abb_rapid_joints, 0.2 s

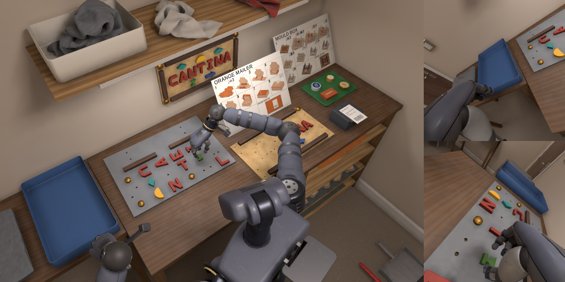R joints 78 60 -72 91 110 -71 -47, 543 -263 64, 0 0 -100, 28 96 0, 18, tips 15 24 124, 15 70 125, 7 43 74, -10 40 66, -21 39 59. L joints 116 82 -68 134 97 -99 53, 361 301 252, 0 0 -100, -100 0 0, 96, tips 15 12 123, 21 -106 124, 4 -106 125, -13 -107 122, -28 -104 102. Torso joints 572. Base. Camera -138 368 1246, 45 -46 -76, -74 -67 -3
T_ROB_R: MoveAbsJ [78.0,59.9,-72.0,90.5,110.5,-71.4,-47.1], vmax, fine, tool0;
T_ROB_R: g_MoveTo 17.6;
T_ROB_R: Set_thumb [14.8,24.0,124.2];
T_ROB_R: Set_index [14.8,70.1,125.3];
T_ROB_R: Set_middle [6.5,43.2,74.5];
T_ROB_R: Set_ring [-10.1,40.0,65.7];
T_ROB_R: Set_little [-21.2,39.5,59.1];
T_ROB_L: MoveAbsJ [116.0,81.5,-68.2,134.5,96.7,-98.8,53.1], vmax, fine, tool0;
T_ROB_L: g_MoveTo 96.0;
T_ROB_L: Set_thumb [15.1,12.0,123.1];
T_ROB_L: Set_index [21.1,-105.7,124.2];
T_ROB_L: Set_middle [4.0,-106.2,125.3];
T_ROB_L: Set_ring [-12.5,-106.9,121.5];
T_ROB_L: Set_little [-28.1,-104.4,102.2];
Set_torso [571.6];
Set_base [0.0,0.0,0.0];

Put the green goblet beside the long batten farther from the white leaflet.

T_ROB_R: MoveAbsJ [77.2,58.8,-72.1,89.7,110.1,-70.9,-48.4], vmax, fine, tool0;
T_ROB_R: Set_thumb [14.9,24.6,124.2];
T_ROB_R: Set_index [14.5,69.8,125.4];
T_ROB_R: Set_middle [6.5,43.3,73.7];
T_ROB_R: Set_ring [-10.2,39.9,65.7];
T_ROB_R: Set_little [-20.9,39.5,59.1];
T_ROB_L: MoveAbsJ [116.0,81.6,-68.2,134.5,96.7,-98.8,53.0], vmax, fine, tool0;
